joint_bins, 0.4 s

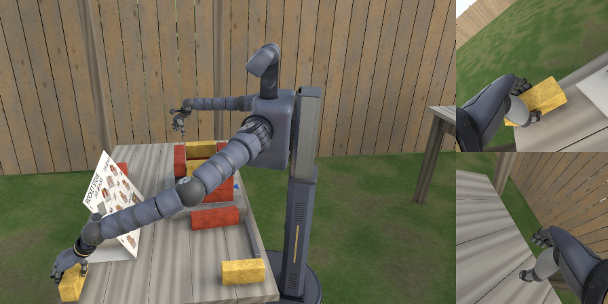R joints 56 55 -56 69 41 -64 55, 644 -513 109, 0 0 -100, 78 -63 0, 72, tips 15 3 124, 21 90 125, 4 90 125, -12 91 122, -28 92 108. L joints 63 64 -81 42 111 -36 -14, 588 646 63, 4 -13 -99, -95 -31 1, 44, tips 15 -20 124, 20 -79 125, 4 -79 125, -13 -79 121, -28 -88 110. Torso joints 648. Base. Camera -120 1439 951, 21 -88 -43, -97 -23 0

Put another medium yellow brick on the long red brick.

128 127 128 127 128 128 128 192 128 128 128 128 128 128 128 128 128 128 128 128 128 128 128 173 148 118 156 98 95 158 78 128 128 128 128 128 128 128 128 128 128 128 128 128 128 128 128 128 128 128
